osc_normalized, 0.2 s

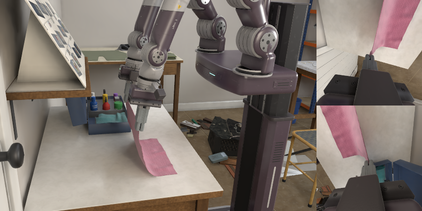R 457 -13 187, 20 9 -98, 98 -1 20, 2. L 456 244 185, 18 2 -98, -98 -1 -18, 2. Base. Camera 612 1099 574, -23 -91 -35, -97 23 3

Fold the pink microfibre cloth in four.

[0.089, -0.001, -0.090, 0.012, -0.018, 0.000, 1.00, 0.086, -0.001, -0.088, 0.008, -0.016, -0.001, 0.99, 0.000, 0.000, 0.000]
